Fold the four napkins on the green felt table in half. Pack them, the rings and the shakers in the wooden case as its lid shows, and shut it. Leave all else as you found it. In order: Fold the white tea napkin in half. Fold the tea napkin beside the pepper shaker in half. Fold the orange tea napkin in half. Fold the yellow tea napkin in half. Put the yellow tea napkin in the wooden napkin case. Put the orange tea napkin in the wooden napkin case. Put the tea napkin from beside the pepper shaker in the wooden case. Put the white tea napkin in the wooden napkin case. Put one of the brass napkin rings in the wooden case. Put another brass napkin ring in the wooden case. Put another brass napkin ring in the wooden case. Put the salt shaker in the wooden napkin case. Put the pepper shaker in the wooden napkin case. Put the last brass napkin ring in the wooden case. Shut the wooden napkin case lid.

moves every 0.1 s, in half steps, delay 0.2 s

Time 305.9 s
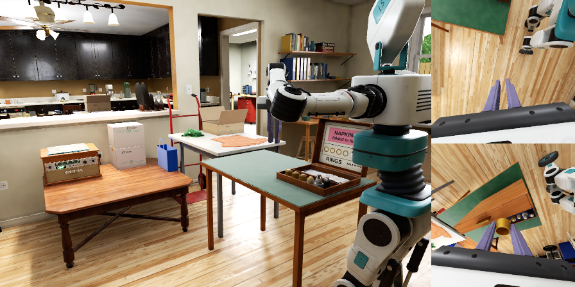C512 R694544654451587508485501401041e781515604 L555556526499600500579501438016e549513455

R416506477501530502500
R416506477500530500500
R419508478498530501500
R430516480499524503500
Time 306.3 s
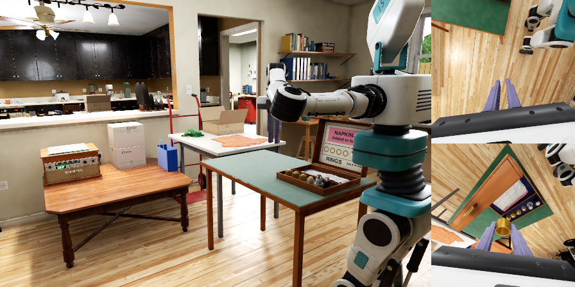C512 R674546648455587520461501408041e772513616 L555556526499600500579501438016e549513455

R444526483501520502500e456490536
R449530484500518500500
R449528484500518500500
R449530484498518501500
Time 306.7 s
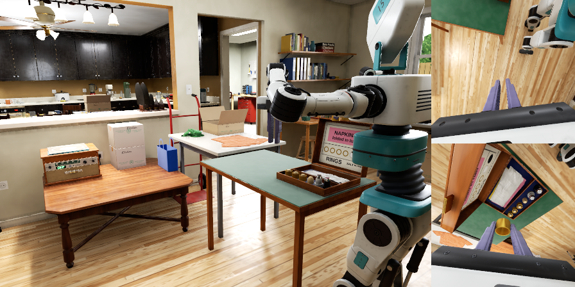C512 R662550645458587527447501415041e764511623 L555556526499600500579501438016e549513455

R454528486499516503500
R470516490
R490506495500502500500
hold
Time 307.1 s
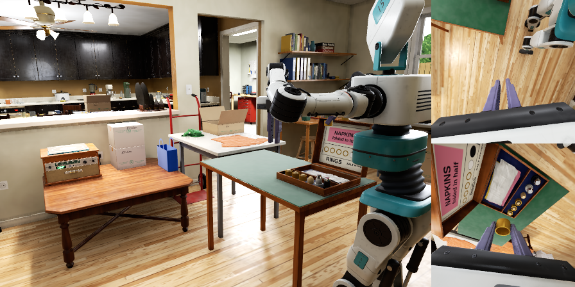C512 R651556641461587531437500422041e752510631 L555556526499600500579501438016e549513455

R503498501
hold
Re503484497
R500500500e506466493
